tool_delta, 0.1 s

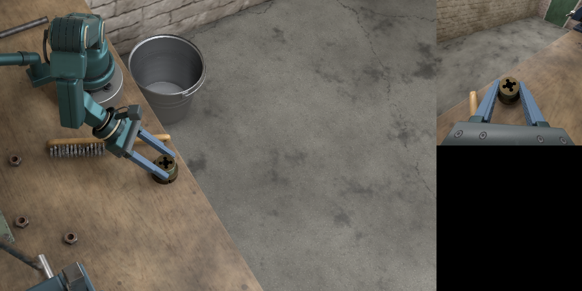R 21 1239 694, 77 61 -19, -24 0 -97, 41. Camera 1276, 9 85 51, 99 -11 0

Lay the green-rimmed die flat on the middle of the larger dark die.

R499500501500500500528
